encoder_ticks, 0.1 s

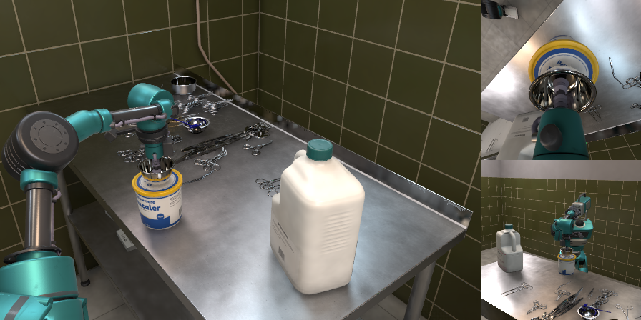R joints 162 -21 136 75 44 79 -142, 570 -184 124, 0 0 -100, 94 33 0, 40. Torso joints 361. Camera -261 -491 672, 86 12 -50, 13 -99 0
3886,1811,3601,2896,2547,2948,437,40,361

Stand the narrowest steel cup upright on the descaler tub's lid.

3905,1826,3577,2833,2531,3020,456,40,361
